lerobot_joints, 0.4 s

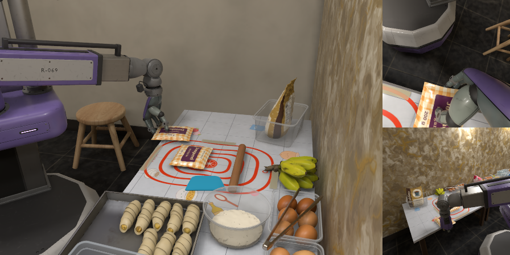R joints -97 78 80 -8 -80 -107, 51 542 13, 65 25 -72, -63 -35 -69, 38, tips 15 21 122, 24 74 123, 6 73 123, -9 32 78, -18 33 70. Torso joints 269. Camera 1119 85 589, -79 43 -44, 49 87 -3
{"j1.pos": -96.9, "j2.pos": 78.2, "j3.pos": 79.9, "j4.pos": -8.1, "j5.pos": -80.1, "j6.pos": -106.9, "grip.pos": 40, "thumb_x.pos": 15.2, "thumb_y.pos": 21.1, "thumb_z.pos": 121.8, "index_x.pos": 23.9, "index_y.pos": 73.9, "index_z.pos": 123.1, "middle_x.pos": 6.4, "middle_y.pos": 73.4, "middle_z.pos": 123.0, "ring_x.pos": -8.7, "ring_y.pos": 31.9, "ring_z.pos": 78.1, "little_x.pos": -17.9, "little_y.pos": 32.7, "little_z.pos": 69.8, "t1.pos": 269.3}

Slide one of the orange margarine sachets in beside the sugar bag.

{"j1.pos": -96.6, "j2.pos": 78.7, "j3.pos": 81.6, "j4.pos": -6.9, "j5.pos": -81.2, "j6.pos": -107.6, "grip.pos": 27, "thumb_x.pos": 15.3, "thumb_y.pos": 26.6, "thumb_z.pos": 121.7, "index_x.pos": 23.9, "index_y.pos": 65.8, "index_z.pos": 123.1, "middle_x.pos": 6.4, "middle_y.pos": 67.0, "middle_z.pos": 123.1, "ring_x.pos": -8.7, "ring_y.pos": 32.1, "ring_z.pos": 78.1, "little_x.pos": -17.4, "little_y.pos": 32.9, "little_z.pos": 70.3, "t1.pos": 269.3}
